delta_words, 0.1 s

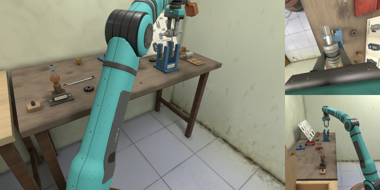R 178 224 998, 0 100 0, -58 0 82, 42. Base. Camera 1257, 2 55 83, 100 -4 0

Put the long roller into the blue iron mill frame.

R left 6 down 35 away 6 tipaway 0 close 10 B500500500
